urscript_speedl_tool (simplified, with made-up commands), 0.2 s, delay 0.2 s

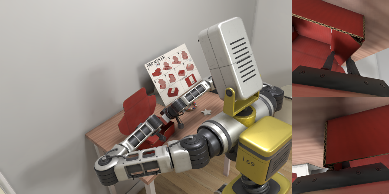R -17 817 1004, -47 80 38, -62 1 -79, 8. L -134 779 856, -44 78 44, -61 11 -79, 35. Base. Camera 843, -7 53 85, 99 12 0

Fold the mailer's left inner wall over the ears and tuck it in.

right: speedl(in_tool([0.000, 0.000, 0.000, 0.00, 0.00, 0.00]), a=5)
right: rq_move(255)
left: speedl(in_tool([0.019, 0.023, 0.021, -0.03, -0.01, 0.05]), a=5)
left: rq_move(219)
set_base([0.000, 0.000, 0.00])
